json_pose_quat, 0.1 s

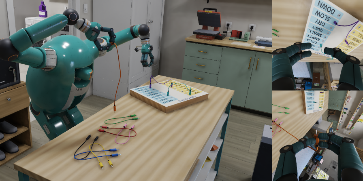R 439 -136 439, 50 69 -53, 9 57 82, 5, tips 0 -13 130, 12 9 131, -12 9 131. L 435 306 226, 25 0 -97, 0 100 0, 29, tips 0 24 130, 12 -22 131, -12 -23 130. Base. Camera 1185 -1248 705, -44 82 -35, 87 49 6
{"right": {"position": [0.439, -0.136, 0.439], "rotation": [0.208, 0.159, 0.861, 0.436], "gripper": 0.005, "thumb": [0.000, -0.013, 0.130], "index": [0.012, 0.009, 0.131], "middle": [-0.012, 0.009, 0.131]}, "left": {"position": [0.435, 0.306, 0.226], "rotation": [0.124, 0.001, 0.992, 0.001], "gripper": 0.029, "thumb": [0.000, 0.024, 0.130], "index": [0.012, -0.022, 0.131], "middle": [-0.012, -0.023, 0.130]}, "base": [0.000, 0.000, 0.000]}

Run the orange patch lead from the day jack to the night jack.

{"right": {"gripper": 0.000, "thumb": [0.000, 0.004, 0.117], "index": [0.012, -0.004, 0.124], "middle": [-0.012, -0.004, 0.123]}, "left": {"middle": [-0.012, -0.022, 0.130]}}
